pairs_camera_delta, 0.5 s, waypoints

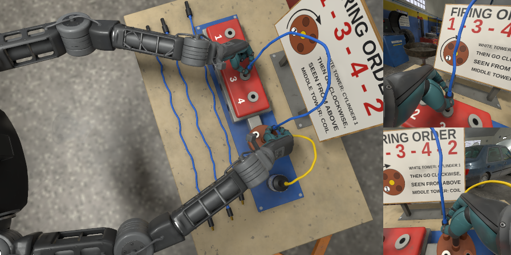R 261 5 973, 1 -47 88, 100 -4 -3, 3, tips 15 34 124, 15 60 126, 7 44 60, -10 44 56. L 181 -196 994, 52 47 71, -59 80 -10, 7, tips 16 -31 124, 17 -62 125, 7 -45 63, -10 -43 56. Base. Camera 1956, 0 -15 -99

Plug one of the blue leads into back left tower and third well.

R: position x=+0 y=+1 z=+11 rotation rx=+0.1 ry=-0.4 rz=-0.1 grip=-3 thumb thumb_x=+3 thumb_y=+28 thumb_z=-11 index index_x=+6 index_y=-29 index_z=-13 middle middle_x=+0 middle_y=+1 middle_z=+2 ring ring_x=+0 ring_y=+0 ring_z=+0 | L: position x=+0 y=+2 z=+7 grip=-7 thumb thumb_x=+3 thumb_y=-26 thumb_z=-10 index index_x=+4 index_y=+27 index_z=-12 ring ring_x=+0 ring_y=+0 ring_z=+0 | base forward=+0 left=+0 turn_left=+0.0
